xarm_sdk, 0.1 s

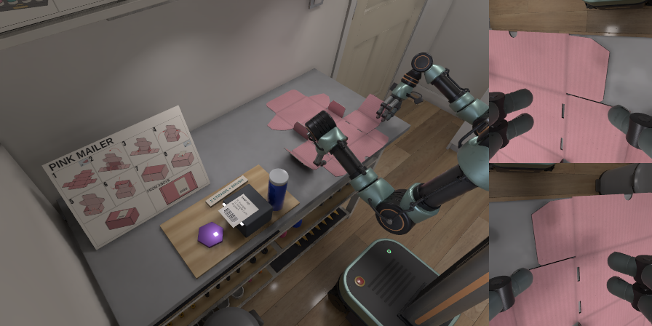R 458 -157 79, 1 49 -87, 1 87 49, 62, tips 0 -41 139, 12 39 140, -12 39 140. L 460 161 80, 0 -49 -87, 1 87 -49, 63, tips 0 41 139, 12 -39 140, -12 -39 140. Base. Camera 74 888 913, 50 -42 -76, -63 -77 0
right.set_servo_cartesian([457.5, -156.5, 79.0, 150.5, 0.0, 179.2])
right.set_gripper_position(420)
right.move_thumb(0.0, -40.7, 138.9)
right.move_index(11.5, 38.7, 139.9)
right.move_middle(-11.5, 38.7, 139.9)
left.set_servo_cartesian([460.4, 160.9, 80.0, -150.4, 0.1, 179.5])
left.set_gripper_position(422)
left.move_thumb(0.0, 40.6, 138.8)
left.move_index(11.5, -39.2, 139.9)
left.move_middle(-11.5, -39.2, 139.9)
base.move(0.0, 0.0, 0.0)

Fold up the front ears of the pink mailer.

right.set_servo_cartesian([444.9, -142.9, 44.0, 150.8, -0.3, 179.7])
right.move_thumb(0.0, -40.0, 138.9)
right.move_index(11.5, 39.0, 139.9)
right.move_middle(-11.5, 39.0, 139.9)
left.set_servo_cartesian([447.8, 147.5, 45.0, -150.5, 0.2, 179.5])
left.move_thumb(0.0, 39.9, 138.7)
left.move_index(11.5, -39.5, 140.0)
left.move_middle(-11.5, -39.5, 140.0)
base.move(0.1, 0.1, 0.0)
